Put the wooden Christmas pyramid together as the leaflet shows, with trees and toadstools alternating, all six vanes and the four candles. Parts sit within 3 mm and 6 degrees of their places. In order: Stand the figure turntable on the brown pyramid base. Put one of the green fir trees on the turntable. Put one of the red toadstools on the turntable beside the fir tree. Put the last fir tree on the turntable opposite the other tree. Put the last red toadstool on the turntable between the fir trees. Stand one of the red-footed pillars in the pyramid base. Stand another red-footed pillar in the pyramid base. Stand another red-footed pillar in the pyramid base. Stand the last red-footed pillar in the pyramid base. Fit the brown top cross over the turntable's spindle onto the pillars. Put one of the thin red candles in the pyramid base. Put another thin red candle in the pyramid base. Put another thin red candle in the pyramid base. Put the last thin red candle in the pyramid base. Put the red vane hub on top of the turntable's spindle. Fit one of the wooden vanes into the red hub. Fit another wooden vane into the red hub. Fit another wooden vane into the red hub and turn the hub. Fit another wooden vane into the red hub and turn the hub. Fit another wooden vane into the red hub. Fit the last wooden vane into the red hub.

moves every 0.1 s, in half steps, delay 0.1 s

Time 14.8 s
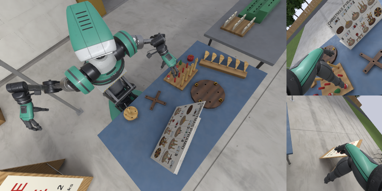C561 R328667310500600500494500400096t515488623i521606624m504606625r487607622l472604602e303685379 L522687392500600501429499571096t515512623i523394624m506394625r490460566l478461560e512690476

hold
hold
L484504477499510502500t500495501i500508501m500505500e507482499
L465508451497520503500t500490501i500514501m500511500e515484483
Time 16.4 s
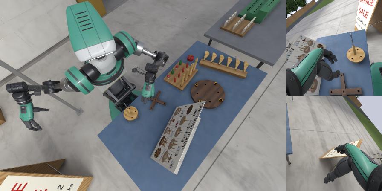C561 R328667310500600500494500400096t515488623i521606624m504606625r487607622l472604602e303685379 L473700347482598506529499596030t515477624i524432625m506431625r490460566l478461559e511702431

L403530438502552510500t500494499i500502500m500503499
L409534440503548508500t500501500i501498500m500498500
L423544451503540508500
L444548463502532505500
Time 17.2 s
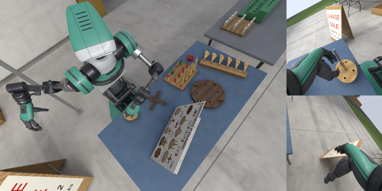C561 R328667310500600500494500400096t515488623i521606624m504606625r487607622l472604602e303685379 L451712333480596518566500575029t515475624i524431625m506430625r490460566l479461559e500704411

L500500500500500500500
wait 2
L500500500
L499500502t500498500i500502500m500502500
L491502509500502500500t500496500i500504500m500504500
L484504517502502501500
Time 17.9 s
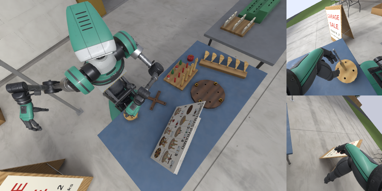C561 R328668310500600500494500400096t515488623i521606624m504606625r487607622l472604602e303685379 L450712333480596518566500575025t515473624i524433625m506432625r490460566l479461559e500705411

L478506523t500497500i500504500m500504500
L479506521t500497500i500504500m500504500
L485504513i500504500m500504500
Lt500497500i500504500m500504500
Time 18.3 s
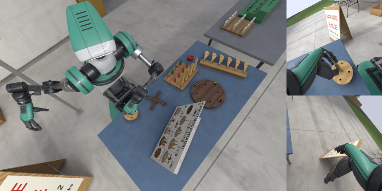C561 R328668310500600500494500400096t515488623i521606624m504606625r487607622l472604602e303685379 L447713337480596519567499575018t515470624i524437625m506437625r490460566l479461559e500706413

Lt500497500i500504500m500504500
L500498500t500497500i500504500m500504500
Lt500497500i500504500m500504500
Lt500497500i500504500m500504500
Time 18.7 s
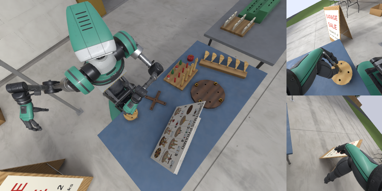C561 R328668310500600500494500400096t515488623i521606624m504606625r487607622l472604602e303685379 L446713337480596519567499574010t515467624i524442625m506442625r490460566l479461559e500706413

Lt500501500m500505500
Lt500497499i499501499m500501499
Lt500492498i499502499m500501499r500500498l500500498
Lt500490497r500500497
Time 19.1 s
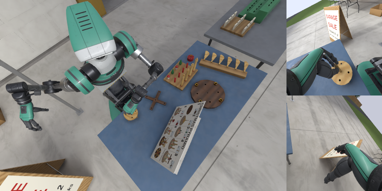C561 R328668310500600500494500400096t515488623i521606624m504606625r487607622l472604602e303685379 L446713337480596519567499574008t515467624i524444625m506444625r490460566l479461559e500706413

Lt501492498i499503499m500502499r500500497l500500497
Li499505499m500504498r500500497
Lm500505498r500500497l501500498
L500492500t501493498r500500497l501499498
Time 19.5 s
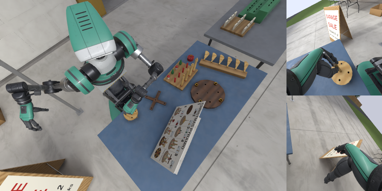C561 R328668310500600500494500400096t515488623i521606624m504606625r487607622l472604602e303685379 L446713337480596519567499574007t515465624i524444626m506443625r490460561l479461556e500706413

L499478502t501492498i499504498r500500497l500499498
L505466503l500500498
L513462506t501491497r500499498l500500498
L536466512t501490497l500499498
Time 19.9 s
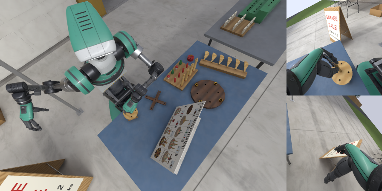C561 R328668310500600500494500400096t515488623i521606624m504606625r487607622l472604602e303685379 L447709337480596519567499574006t515465624i524444625m506444625r491460559l479460553e500705412

L566470524t501490497i499505499m500505498r499499498
L592474534500494500500t501490497i499506498r499499499l500499499
L603478539500482500500m500505497r499499499l500499499
L608482539500470500500r500499499
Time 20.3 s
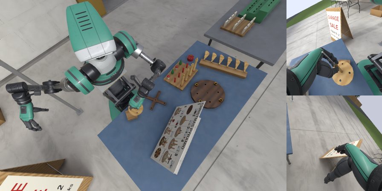C561 R328668310500600500494500400096t515488623i521606624m504606625r487607622l472604602e303685379 L461703342479596518565500576006t515465624i524444625m506444625r490459557l478459552e505703416

L608486539500464500500
L609488537500460500500
L609490535501458498500
L610492533501454498500
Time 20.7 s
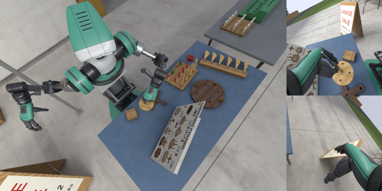C561 R328668310500600500494500400096t515488623i521606624m504606625r487607622l472604602e303685379 L482700350475596511543500590006t515465624i524444625m506444625r490458556l478458551e511702432

L611494531501452498500
L612498529500452500500
L611498527500450500500
L612500525500448500500
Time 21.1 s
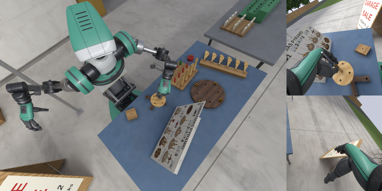C561 R328667310500600500494500400096t515488623i521606624m504606625r487607622l472604602e303685379 L505700356473596503511500599006t515465624i524444625m506444625r490458556l478458551e514700446

L612502525501448498500
L612502525500448500500
L610502524500446500500
L611500522500446500500
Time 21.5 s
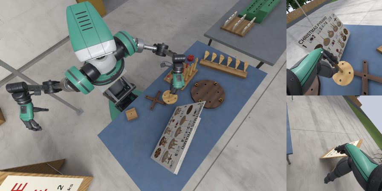C561 R328668310500600500494500400096t515488623i521606624m504606625r487607622l472604602e303685379 L527700360473596493475500597006t515465624i524444625m506444625r490458556l478458551e515697456

L612502521501448498500
L612502521501448498500
L610502520501448498500
L610500520499448497500
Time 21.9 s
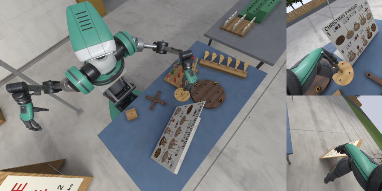C561 R328667310500600500494500400096t515488623i521606624m504606625r487607622l472604602e303685379 L552701365478596484438499578006t515465624i524444625m506444625r490458556l478458551e516694459

L611500518499450497500
L611502518501452498500
L611504518500454500500
L611508518500456500500
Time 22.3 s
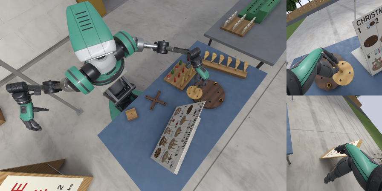C561 R328667310500600500494500400096t515488623i521606624m504606625r487607622l472604602e303685379 L572701368485596478418500557006t515465624i524444625m506444625r490458556l478458551e517692457

L610512515501458498500
L595516513501464498500
L573524509499472497500
L546524506499482497500
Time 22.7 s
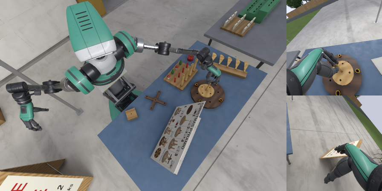C561 R328667310500600500494500400096t515488623i521606624m504606625r487607622l472604602e303685379 L593704372490596475406499533006t515465624i524444625m506444625r490458556l478458551e519689449

L523516502501490498500
L507506499501494498500
hold
L501500498
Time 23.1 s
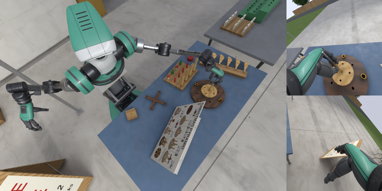C561 R328667310500600500494500400096t515488623i521606624m504606625r487607622l472604602e303685379 L598707372493596474403500526006t515465624i524444625m506444625r490458556l478458551e519689447

hold
hold
Lt502490497r500499500
hold
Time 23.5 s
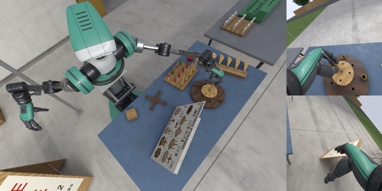C561 R328667310500600500494500400096t515488623i521606624m504606625r487607622l472604602e303685379 L598707372493596474403500526006t515465624i524444625m506444625r490458556l478458551e519689447

hold
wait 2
L498498499
hold
hold
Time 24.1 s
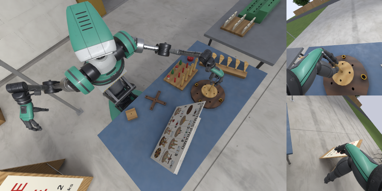C561 R328667310500600500494500400096t515488623i521606624m504606625r487607622l472604602e303685379 L598707372493596474403500526006t516465624i524444625m506444625r490457556l478458551e519689447

L499498502
hold
hold
L497500501502500496500
L497504503505500494500
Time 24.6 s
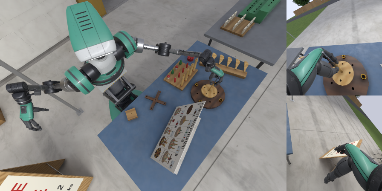C561 R328667310500600500494500400096t515488623i521606624m504606625r487607622l472604602e303685379 L598707372493596474403500526006t516465624i524444625m506444625r490457556l478458551e519689447

L497506503506500492500
L499506502504500495500
L500508500
L500510500
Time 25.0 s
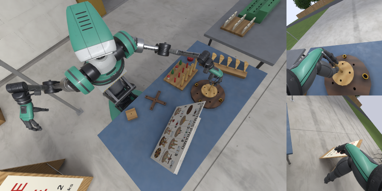C561 R328667310500600500494500400096t515488623i521606624m504606625r487607622l472604602e303685379 L597708373498597477403504526006t516465624i524444625m506444625r490457556l478458551e519690448

L500510500
L499510502
L499512502
L500510500
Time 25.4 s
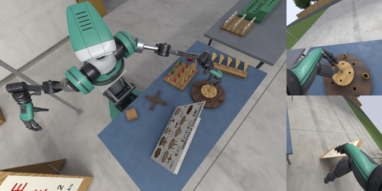C561 R328667310500600500494500400096t515488623i521606624m504606625r487607622l472604602e303685379 L598711373497597478403503526006t516465624i524444625m506444625r490457556l478458551e518691448

L500510500
L498508499
hold
L500500500
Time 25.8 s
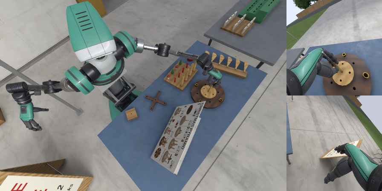C561 R328667310500600500494500400096t515488623i521606624m504606625r487607622l472604602e303685379 L597713373497597478403503526006t516465624i524444625m506444625r490457556l478458551e518692449

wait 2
Lm499504498
Lt501495499i499503499m500502499
Lt500501500i500499500m501500500
Lm500499500
Lt500502500i500499500m500498500
Lt500502500i500498500m500497500
Lt500503500i500497500m500496500
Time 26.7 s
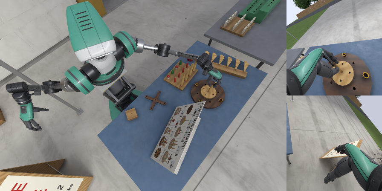C561 R328668310500600500494500400096t515488623i521606624m504606625r487607622l472604602e303685379 L597713373497597477403503526010t516467624i525442626m506442625r490457556l478458551e518692448

Lt500505500i500493500m500493500r500501504l500500502
Ll501502505
Li499496500r500503504l500501503
Lt499501500m500498501r500501505l500502505
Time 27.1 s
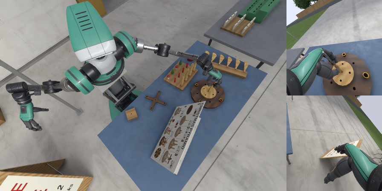C561 R328668310500600500494500400096t515488623i521606624m504606625r487607622l472604602e303685379 L597713373497597477403503526020t516471624i525436625m506436625r490458559l478459553e518692448

Lr500501505
Lr500499503l501501503
Lr500500502
Ll500500501
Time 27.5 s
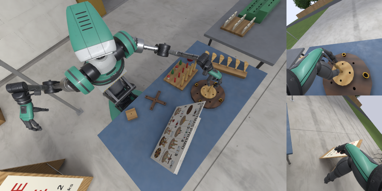C561 R328668310500600500494500400096t515488623i521606624m504606625r487607622l472604602e303685379 L597713373497597478403503526023t515472624i524434625m506434626r490460565l479461559e518692448

Ll500500501
L500500504t500503500i500497500m500497500
L502500521t500507500i500492500m500493500
L499496539i500493500
L487482556
L469468563
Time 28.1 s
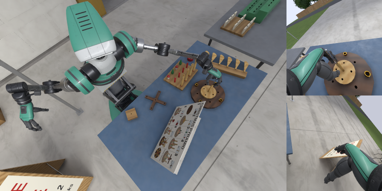C561 R328668310500600500494500400096t515488623i521606624m504606625r487607622l472604602e303685379 L597713378498597478403504526036t515479624i524427625m507427626r490460566l479461559e517692455

L450456570
L435452574e479476603
L427452577502504501500
L425456576504510502500
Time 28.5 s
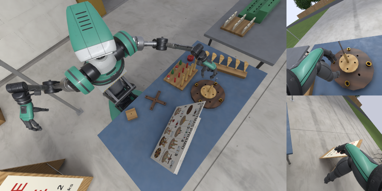C561 R328668310500600500494500400096t515488623i521606624m504606625r487607622l472604602e303685379 L589706390498597477403504526037t515479624i524427625m507427626r490460566l479461559e515690468

L425462571505524503500e464458593
L428464566508536502500e462488568
L423472566512546499500e456536543
L418486568512552497500
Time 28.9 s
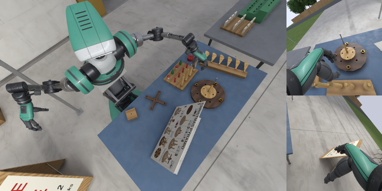C561 R328667310500600500494500400096t515488623i521606624m504606625r487607622l472604602e303685379 L574697404496598481408504539037t515479624i524427625m506427626r490460566l479461559e508683487

L414508568513556495500
L412528561513558495500e441566519
L415550551513558495500e436560519
L418564539512558492500e433556517
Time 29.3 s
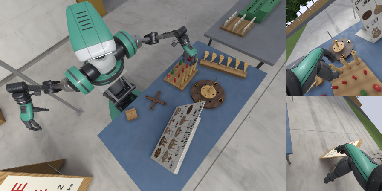C561 R328667310500600500494500400096t515488623i521606624m504606625r487607622l472604602e303685379 L555699419495600492432503573037t515479624i524427625m506427626r490460566l479461559e494700492

L423578533510554493500
L428582528508548493500
L442582522506534496500
L458576516503520497500
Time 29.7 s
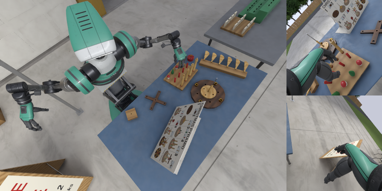C561 R328667310500600500494500400096t515488623i521606624m504606625r487607622l472604602e303685379 L540714425499600499461500592037t515479624i524427625m507427626r490460566l479461559e478711495

L476552509
L487528505500504500500
hold
hold
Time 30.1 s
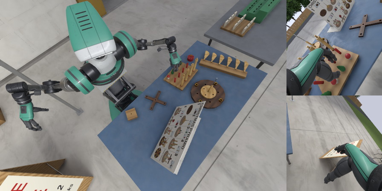C561 R328667310500600500494500400096t515488623i521606624m504606625r487607622l472604602e303685379 L536724427500600500467500594037t515479624i524427625m506427626r490460566l479461559e472714495

L500500500
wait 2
L502514501502500501500t500494500i500505500m500506500
L501528503
L499540502t500495500i500505500m500506500
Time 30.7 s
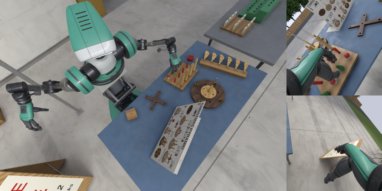C561 R328668310500600500494500400096t515488623i521606624m504606625r487607622l472604602e303685379 L536725427500600501467499594031t515476624i524429626m506430626r490460566l479461559e472714495

L499542502499500502500t500496500i500505500m500506500
L500540500t500496500i500505500m500506500
L500536500t500496500i500506500m500506500
L500522500t500496500i500506500m500506500
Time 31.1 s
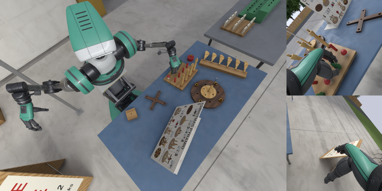C561 R328667310500600500494500400096t515488623i521606624m504606625r487607622l472604602e303685379 L536734427499600501467499595019t515471624i524436626m506438626r490460566l479461559e468715495

L500508500t500496500i500506500m500503500
Lt500498499i500502499m500503498
Lt501493498i499503499m500504498r500500499l500500499
Lt501488496i499504498m499506497r500500497l501500497
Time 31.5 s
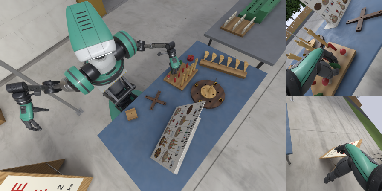C561 R328668310500600500494500400096t515488623i521606624m504606625r487607622l472604602e303685379 L536735427499600500467499594016t515470624i524439626m507439626r490460566l479461559e467716495

Li499505498
Lr500500497l501499497
Lr500500497
Ll500500498
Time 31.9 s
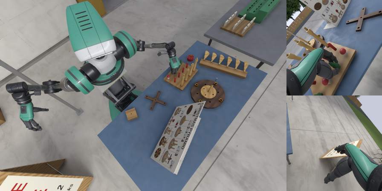C561 R328668310500600500494500400096t515488623i521606624m504606625r487607622l472604602e303685379 L536735427499600500467499594014t515469624i524439625m506440625r490460561l479460555e467716495

L500494500r500500497l500500498
L500482500
L503460495500494500500t501492498r500499497l500499498
L508440484500484500500t500494499i499503499m501505498l500499498
